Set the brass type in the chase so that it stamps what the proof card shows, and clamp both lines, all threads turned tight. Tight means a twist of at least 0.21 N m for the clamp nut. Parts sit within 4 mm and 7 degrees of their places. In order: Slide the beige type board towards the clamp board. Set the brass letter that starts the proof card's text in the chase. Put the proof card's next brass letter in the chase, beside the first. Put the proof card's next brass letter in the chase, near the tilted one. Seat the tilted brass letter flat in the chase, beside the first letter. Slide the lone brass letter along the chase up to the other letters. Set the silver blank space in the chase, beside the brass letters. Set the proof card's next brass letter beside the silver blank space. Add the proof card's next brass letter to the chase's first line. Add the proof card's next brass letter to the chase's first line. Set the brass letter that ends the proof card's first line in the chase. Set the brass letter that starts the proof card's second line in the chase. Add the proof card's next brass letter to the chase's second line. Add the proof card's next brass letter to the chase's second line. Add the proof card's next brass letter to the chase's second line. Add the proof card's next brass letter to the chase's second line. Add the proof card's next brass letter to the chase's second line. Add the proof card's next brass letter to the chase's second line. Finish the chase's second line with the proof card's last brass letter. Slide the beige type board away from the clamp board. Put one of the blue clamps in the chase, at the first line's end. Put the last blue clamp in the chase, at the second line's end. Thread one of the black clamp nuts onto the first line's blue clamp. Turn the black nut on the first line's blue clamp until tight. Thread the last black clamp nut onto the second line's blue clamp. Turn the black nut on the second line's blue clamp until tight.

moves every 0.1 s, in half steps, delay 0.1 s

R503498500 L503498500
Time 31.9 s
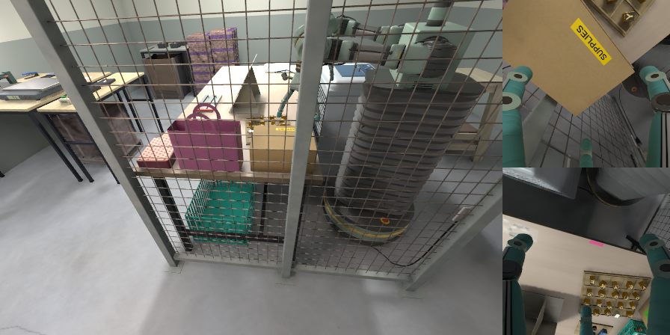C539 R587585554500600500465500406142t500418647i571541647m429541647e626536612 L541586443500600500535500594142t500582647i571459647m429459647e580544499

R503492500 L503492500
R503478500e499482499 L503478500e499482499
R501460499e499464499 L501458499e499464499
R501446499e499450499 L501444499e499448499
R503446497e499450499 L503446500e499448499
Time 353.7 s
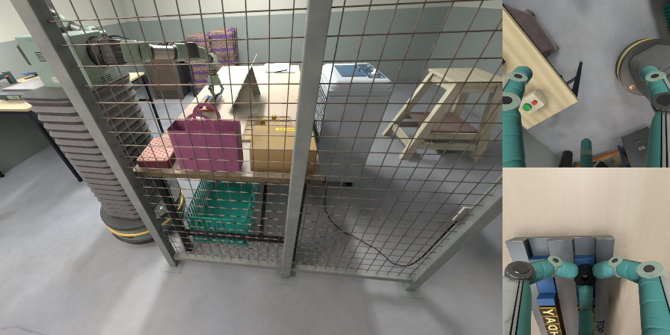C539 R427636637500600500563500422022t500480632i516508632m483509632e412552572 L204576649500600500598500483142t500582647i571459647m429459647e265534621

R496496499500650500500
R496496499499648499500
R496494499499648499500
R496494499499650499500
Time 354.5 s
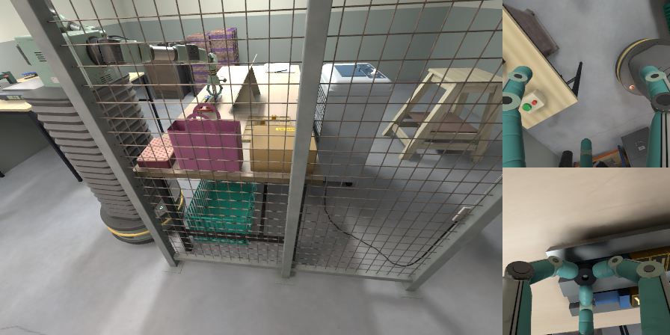C539 R427636637500600500413500451022t500480632i516508632m484509632e412554571 L204576649500600500598500483142t500582647i571459647m429459647e265534621

R499494499500650500500
R499494499500648500500
R499494499500648500500
R499494499500650500500
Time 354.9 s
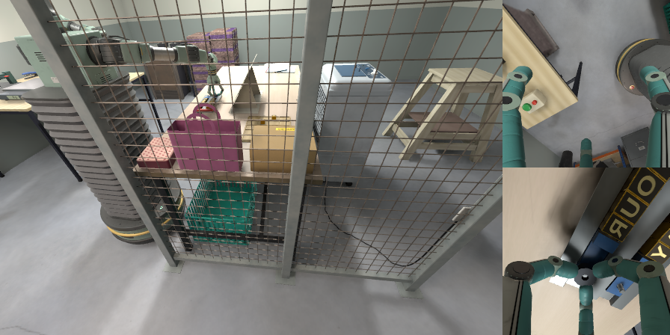C539 R426636638500600500406499535022t500480632i516508632m484509632e412556571 L204576649500600500598500483142t500582647i571459647m429459647e265534621

R500496497500650500500
R500496497500650500500
R499496496499650499500
R499496496499642499500t500505497i493496495m506494495
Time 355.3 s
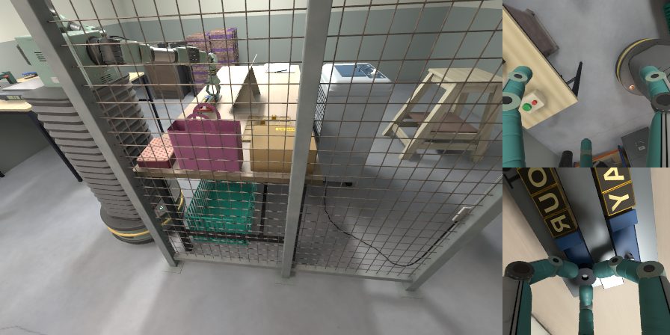C539 R427636638500600500467499594022t500480632i516508632m484509632e412557571 L204576649500600500598500483142t500582647i571459647m429459647e265534621

R499496496500606500500t500502499i497499499m502498499
Rt500499500i501500500m499500500
R499494496500480500500t500498500i502501500m498501500
R497494497500414500500t500497500i502501500m497501500
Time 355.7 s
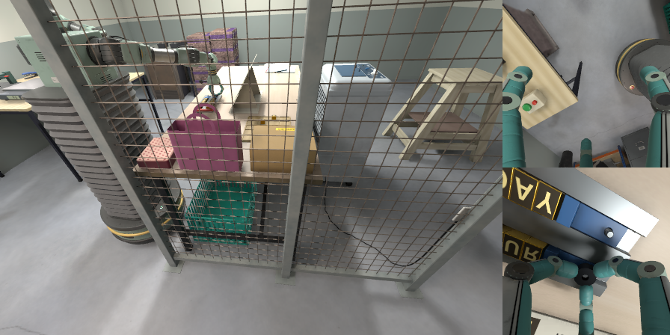C539 R427636638500600500522500598024t500479632i518509633m483510633e412558570 L204576649500600500598500483142t500582647i571459647m429459647e266534621

R497496497500370500500t500497500
R497496497500354500500t500499500
R497496497500350500500i501501500m499501500
R497494497500350500500
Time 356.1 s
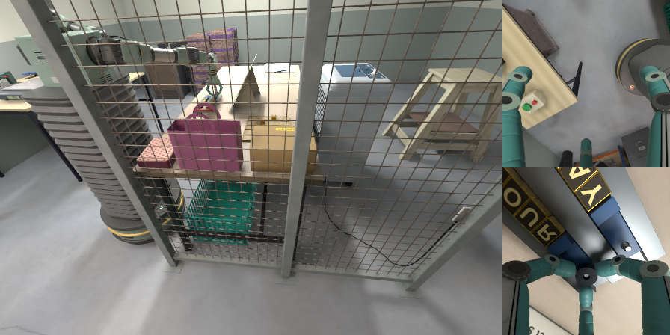C539 R427636638500600500463500593028t500477632i519510633m481511632e412557571 L204576649500600500598500483142t500582647i571459647m429459647e266534621

R496494499501350501500i501501500
R497496497501350501500
R497496497500350500500
R497496497500350500500
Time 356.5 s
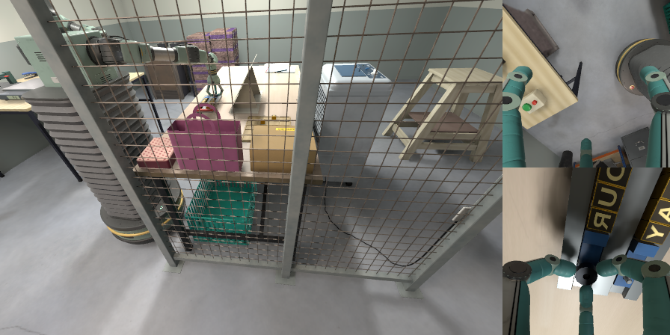C539 R427636638499600500402499521030t500477632i520511633m480511632e412555571 L204576649500600500598500483142t500582647i571459647m429459647e265534621

R496496499501350499500t500499501
R497496497500350500500
R497496497500348500500
R499496496500348500500
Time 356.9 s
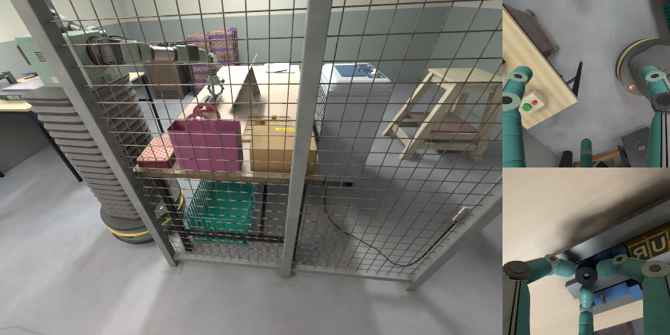C539 R427636638500600500422500438030t500476633i520511633m480511632e412554572 L204576649500600500598500483142t500582647i571459647m429459647e265534621

R497496497501350501500
R497496497500350500500
R497494497500350500500
R497496497500350500500
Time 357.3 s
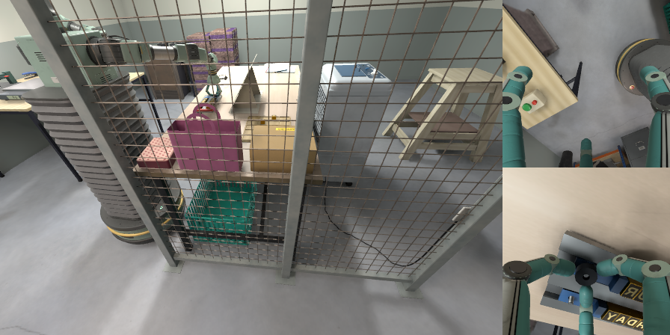C539 R427636638500600499498499400031t500476633i520511633m480511632e411553572 L204576649500600500598500483142t500582647i571459647m429459647e265534621

R497496497501350501500
R497496497501350501500
R497496497500350500500
R497496497500350500500
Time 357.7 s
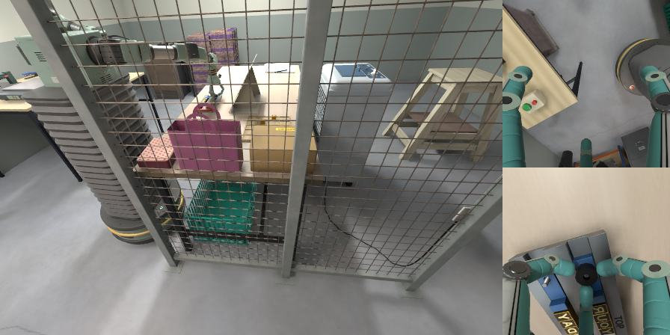C539 R427636638500600500575500434031t500476633i520511633m480511632e412552572 L204576649500600500598500483142t500582647i571459647m429459647e265534621

R497496497500348500500
R497496497500348500500t500505500i496498500m504498500
R497494497500350500500i495498500
R497496497500358500500t500505500i495498500m504498500
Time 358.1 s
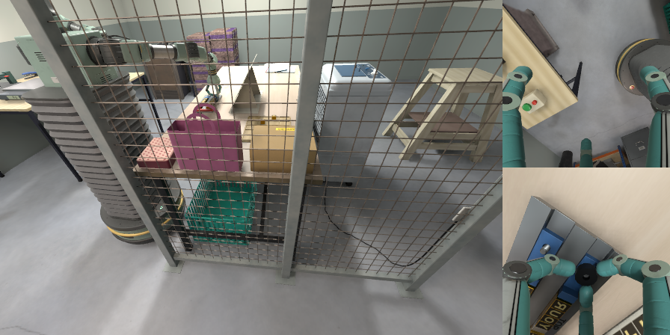C539 R427636638500600500599500517027t500479633i519510633m482511633e412551573 L204576649500600500598500483142t500582647i571459647m429459647e265534621

R497496497500398500500t500500499i498499499m502499499
Rt500503497i495496496m506497496
R497496497500482500500t500506495i492493493m509495493
Rt500505497i494494495m507496496
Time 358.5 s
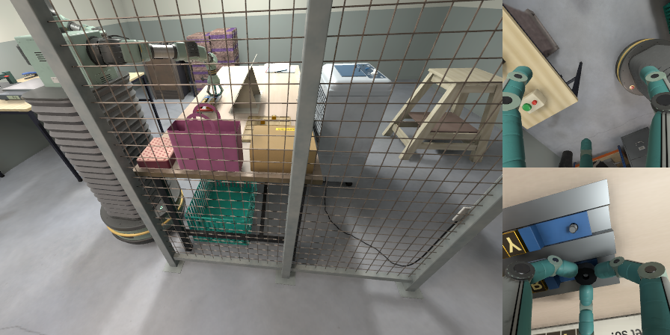C539 R427636638500600500575500566022t500480632i516510632m484509632e412551573 L204576649500600500598500483142t500582647i571459647m429459647e265534621

Rt500504498m506497497
hold
hold
R496496496500548500500
R496494496500596500500
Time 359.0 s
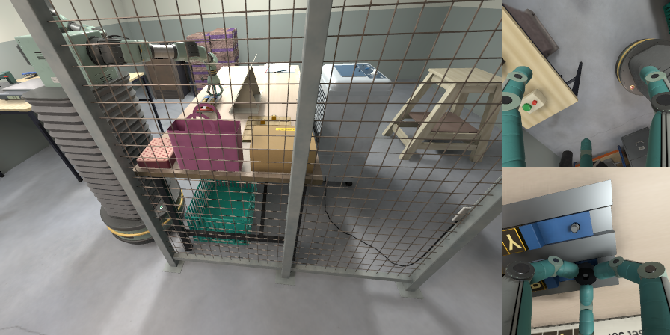C539 R427636638500600500575500566022t500481632i516510632m484509632e412551573 L204576649500600500598500483142t500582647i571459647m429459647e265534621

R496494496500636500500
R496494496500646500500t500505497i493495495m506495496
R496494499501650499500i492495494m507494495
R496494499501650499500t500506497i491494494m508493494
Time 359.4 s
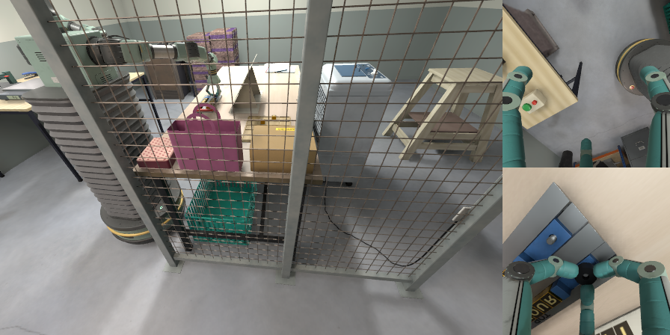C539 R427636637500600500600500509022t500481632i516509632m485511632e412551573 L204576649500600500598500483142t500582647i571459647m429459647e265534621

R496494499501650499500
R496494499500650500500
R496494499500650500500
R496494499500650500500
